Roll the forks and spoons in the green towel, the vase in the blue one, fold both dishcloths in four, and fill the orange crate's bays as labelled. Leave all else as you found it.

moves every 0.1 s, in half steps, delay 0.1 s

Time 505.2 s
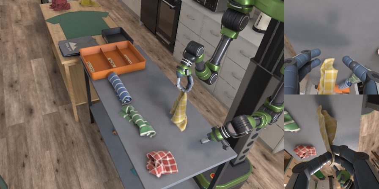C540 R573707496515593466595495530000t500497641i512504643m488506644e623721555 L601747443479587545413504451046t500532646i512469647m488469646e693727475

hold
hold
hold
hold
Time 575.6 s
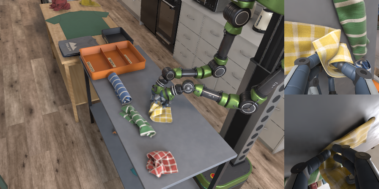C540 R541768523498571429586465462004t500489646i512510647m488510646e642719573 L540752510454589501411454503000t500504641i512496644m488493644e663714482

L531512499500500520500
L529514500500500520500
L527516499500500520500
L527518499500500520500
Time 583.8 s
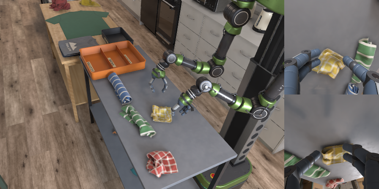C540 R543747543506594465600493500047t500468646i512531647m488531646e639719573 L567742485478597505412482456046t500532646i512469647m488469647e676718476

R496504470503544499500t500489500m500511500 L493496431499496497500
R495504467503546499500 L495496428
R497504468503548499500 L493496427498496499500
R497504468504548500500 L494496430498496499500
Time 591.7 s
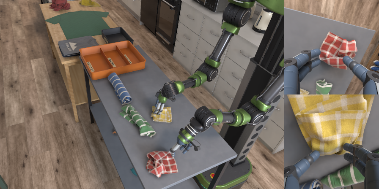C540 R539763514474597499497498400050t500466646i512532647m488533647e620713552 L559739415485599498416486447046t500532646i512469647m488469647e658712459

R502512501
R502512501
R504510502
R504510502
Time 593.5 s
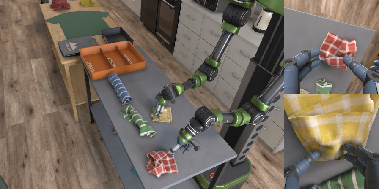C540 R540767513474596498497497400050t500466646i512532646m488533647e620713552 L559739415485599498416486447046t500532646i512469647m488469647e658712459

Ri500503502
hold
Ri500504502
hold
hold
Ri500505502
Rt500500499
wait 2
Ri500506501
R501500503502498501500t500500501
R501488503501496503500
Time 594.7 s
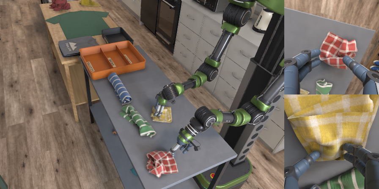C540 R540767513474596498497497400050t500466645i512532646m488533647e620713552 L559739415485599498416486447046t500532646i512469647m488469647e658712459

R501476503502494505500
R499464502501492507500i500503501
R500460500499490506500i500498500 L504498502
R498462495499486506500i500496499
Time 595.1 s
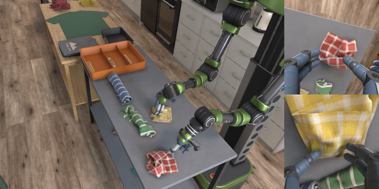C540 R539764514472596498500498400053t500466646i512537648m488533647e622713553 L559739415485599498416486447046t500532646i512469647m488469647e658712459

R498466486500480504500
R495470476500472504500
R494472464501466503500
R492474455501460503500i500499500
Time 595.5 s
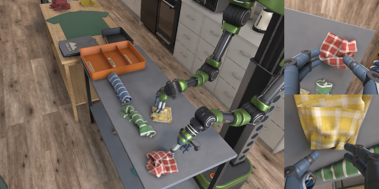C540 R539758511469595494512498401051t500466646i512534647m488533647e623714553 L559739415485599498416486447046t500532646i512469647m488469647e658712459

R491474450501458503500
R492474448501456503500
R492474448501454503500
R490474448501454503500
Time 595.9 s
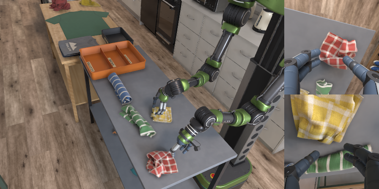C540 R537754502471595487537499407051t500466646i512533647m488533647e623713552 L559739415485599498416486447046t500532646i512469647m488469647e658712459

R490474448501454503500
R490474448501456503500
R491474450501456503500
R490474449501456503500
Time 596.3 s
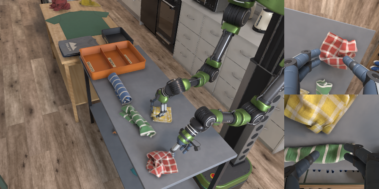C540 R535749493474595480561500421051t500466646i512533647m488533647e621712549 L559739415485599498416486447046t500532646i512469647m488469647e658712459

R490474448499454502500
R490476448501454503500
R492476448500454504500
R490474448500456504500
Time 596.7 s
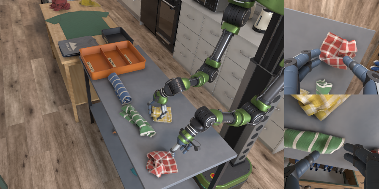C540 R533745483480595475581502441051t500466646i512533647m488533647e619711547 L559739415485599498416486447046t500532646i512469647m488469647e658712459

R490474449499456502500
R490474449499456502500
R490474449501456503500
R490474448501454503500
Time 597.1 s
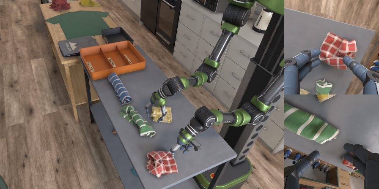C540 R531741473486594470594503465051t500466646i512533647m488533647e616708543 L559739415485599498416486447046t500532646i512469647m488469647e658712459

R493478457501464503500
R497486477499478502500
hold
hold
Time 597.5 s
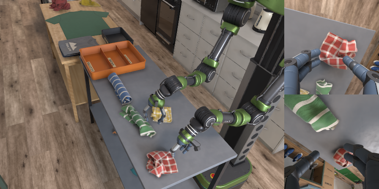C540 R530737465492595469599505487051t500466646i512533647m488533647e612706540 L559739415485599498416486447046t500532646i512469647m488469647e658712459

R501498503
hold
B500504500
B499516501
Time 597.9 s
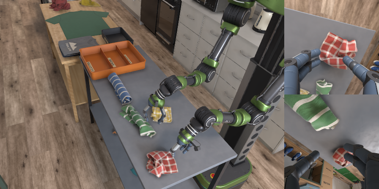C540 R530737465492594468599505488051t500466646i512533647m488533647e612706540 L559739415485599498416486447046t500532646i512469647m488469647e658712459

B498531502
B497542503
B497545503
B498541503
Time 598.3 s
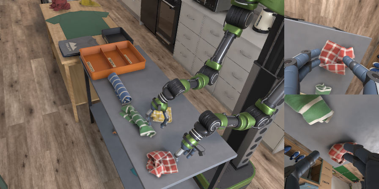C540 R535737455492594467599504489051t500466646i512533647m488533647e617706529 L564739405485599498417486446046t500532646i512469647m488469647e664712448

B499528502
B499511501
hold
hold
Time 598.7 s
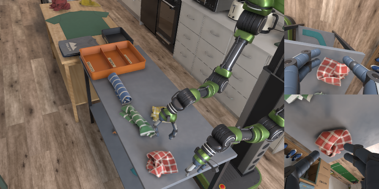C540 R543737440492595469599505489051t500466646i512533647m488533647e623706517 L572740390484599499417486446046t500532646i512469647m488469647e670712437

hold
hold
hold
hold
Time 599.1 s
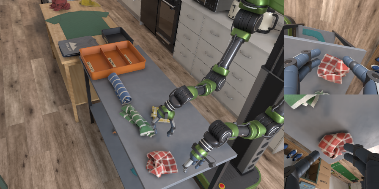C540 R541737444492594468599505489051t500466646i512533647m488533647e623706518 L571739393485599498417486446046t500532646i512469647m488469647e670712437

hold
hold
hold
hold
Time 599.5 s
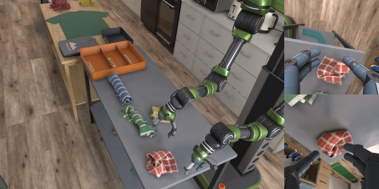C540 R542737442492594468599505489051t500466646i512533647m488533647e623706518 L572739392485599498417486446046t500532646i512469647m488469647e670712437

hold
hold
R509500519502492501500 L485516517502496496500t500491500i500509500m500509500
R517502541503484503500 L468532536501490494500t500487500i500513500m500513500
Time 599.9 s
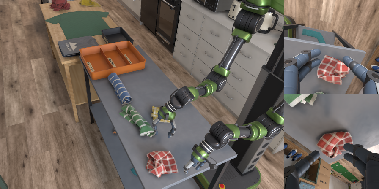C540 R542737442492594468599505489051t500466646i512533647m488533647e623706518 L571739392485599498417486446046t500532646i512469647m488469647e670712437

R521504556503478503500 L455542550502486492500t500487500i500513500m500513500
R522504558503476503500 L452544553502486492500t500494499i500506499m500505499
R522504557503476503500 L452546553502486490500t500490497i500508498m500508498
R523504555503476503500 L452546551502486490500t500496500i500504500m500504500
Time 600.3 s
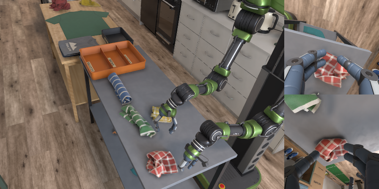C540 R545738450494595469600507501051t500466646i512533647m488533647e627709524 L565746399489599499420491440021t500519646i512481647m488482647e665710439

R522504554503476503500 L453546549502486490500t500493497i500506498m500506498
R522504554503476503500 L455546550502488492500t500484493i500514495m500514495
R521504551503478503500 L459544547502488492500t500497499i500502499m500502499
R519504544504482502500 L464540541501490494500t500492497i500507498m500507498
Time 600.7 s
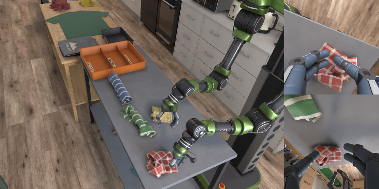C540 R548739460496595470598509516051t500466646i512533647m488533647e632713532 L556755408496600499425497433004t500510642i512489645m488489645e656706441

R515502533502486501500 L473534530500492496500t500509505i500494503m500494503
R510500522502490501500 L484530521501494498500
R506500511 L493524510
L498520504
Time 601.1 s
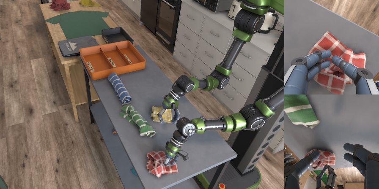C540 R551739466498596471596510525051t500466646i512533647m488533647e635715536 L551762414500600500429500429005t500511644i512489645m488489645e649701442

L502520501500500500500
L502518501
L502516501
L502512501
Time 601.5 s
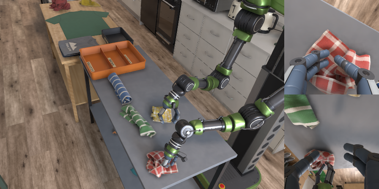C540 R551740467498596471596510526051t500466646i512533647m488533647e635715536 L550766414500600500429500429010t500514646i512487646m488487646e648701442

L502510501
L502506501
L502504501
hold
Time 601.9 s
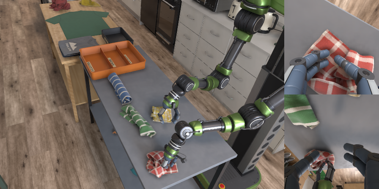C540 R551740467498596471596510526051t500466646i512533647m488533647e635715536 L550768414500600500429500429010t500514646i512487646m488487646e647700442

hold
L512500492
L524500487t500501500
L531500481
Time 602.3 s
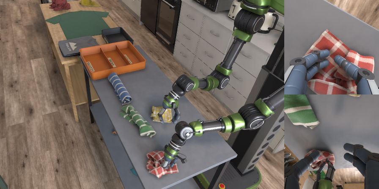C540 R551740467498596471596510526051t500466646i512533647m488533647e635715536 L551768414500600500429500429010t500514645i512487646m488487646e648700442

L533500480
L533500480
L533500480
L533500482
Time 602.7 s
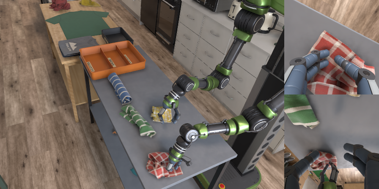C540 R551740467498596471596510526051t500466646i512533647m488533647e635715536 L556768410500600500429500429010t500514645i512487646m488487646e653704441

L531500481
L532500479
L533500480
L533500480
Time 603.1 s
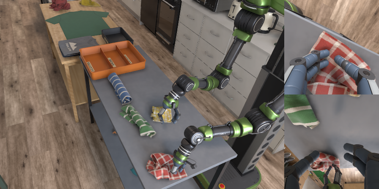C540 R551740467498596471596510526051t500466646i512533647m488533647e635715536 L561768407499600500429500429010t500514645i512487646m488487646e657707441

L533500480
L532500479
L530500483
L520500489t500501501
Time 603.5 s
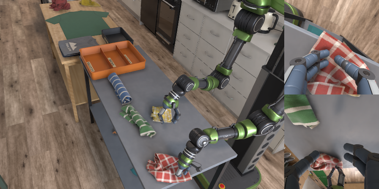C540 R551740467498596471596510526051t500466646i512533647m488533647e635715536 L567768403500600500429500429010t500514645i512487646m488487646e662709440

L511500494
hold
hold
hold
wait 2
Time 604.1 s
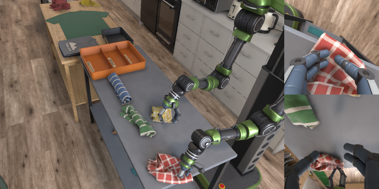C540 R551740467498596471596510526051t500466646i512533647m488533647e635715536 L569768402500600500429500429010t500514646i512487646m488487646e664710440

L505486498504496500500t500510500i500492500m500492500
L511472496510490502500t500511500
L511462494513484506500
L514462493516482508500t500502499m500496500
L516470490521478507500t500507500i500490501m500490501
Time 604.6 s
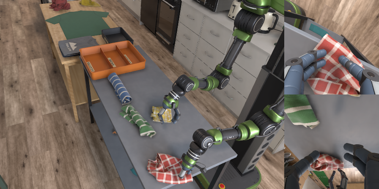C540 R551740466498596471596510526051t500466646i512533647m488533647e635715536 L570765401498600504433502426027t500524646i512480646m488480646e665710439

L517478486524476505500t500507500m500490501
L518488484528472506500i500492500m500492500
L519492482530470507500
L522494481531468505500
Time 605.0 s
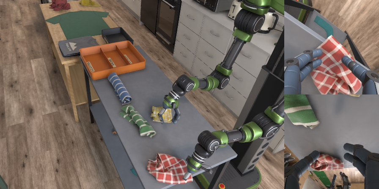C540 R551739467498596471596510526051t500466646i512533647m488533647e635715536 L572761399493598518444511418042t500530646i512471647m488471647e666710437

L522494481531468505500
L522494481531468505500
L522496481530468507500
L522498481530468507500
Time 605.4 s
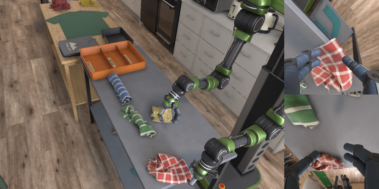C540 R551740466498596471596510526051t500466646i512533647m488533647e635715536 L576760396484593534461525412044t500531646i512470646m488470646e668710434

L523498484532468506500
L523496484532466506500
L523496484531466505500
L523496484530468507500
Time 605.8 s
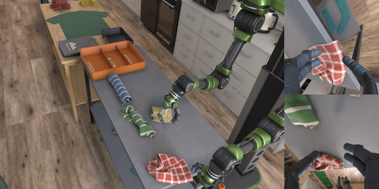C540 R551740466498596471596510526051t500466646i512533647m488533647e635715536 L579759393472584547477542412044t500531646i512470646m488470646e671711431

L523498484530468507500
L522500486532470506500
L519502487532470506500
L517506488535472505500
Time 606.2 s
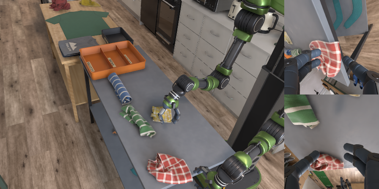C540 R551740466498596471596510526051t500466646i512533647m488533647e635715536 L582759390459573555493557418044t500531646i512470646m488470646e674712429

L513512491536474503500
L510516493538476504500
L507520494540478505500
L508522497540480505500
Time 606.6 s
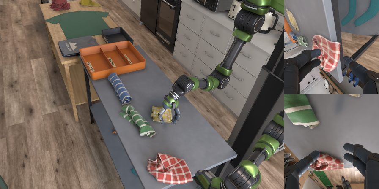C540 R551740466498596471596510526051t500466646i512533647m488533647e635715536 L584761389447558562503574433045t500531646i512470646m488470646e676711426

L507522499540480503500
L507522499540480503500
L505522498540478503500
L508522497540478505500
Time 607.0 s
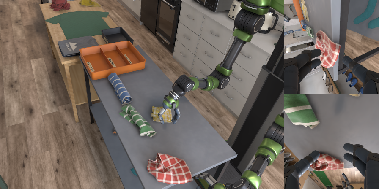C540 R551740466498596471596510526051t500466646i512533647m488533647e635715536 L585764388438541567509589454045t500531646i512470646m488470646e676710422

L508522497540478505500
L507522499540480505500
L506522501538480504500
L504514500525486503500
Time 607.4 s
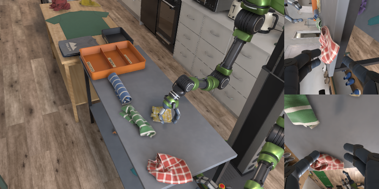C540 R551739466498596471596510526051t500466646i512533647m488533647e635715536 L586768387428522566511597479045t500531646i512470646m488470646e675708417

hold
hold
hold
hold
